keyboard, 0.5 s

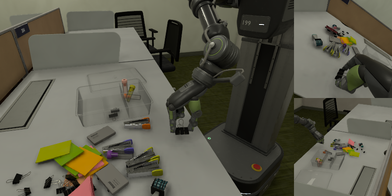R 83 333 425, 7 98 -16, -100 7 -4, 18, tips 17 29 113, 17 76 113, 7 50 61, -12 47 56, -25 45 51. Camera 381, -2 49 87, 100 3 0

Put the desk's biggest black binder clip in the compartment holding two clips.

> a39 r16 w30 i3 q20 j1 x15 ring -1 1 -1 little 0 1 0
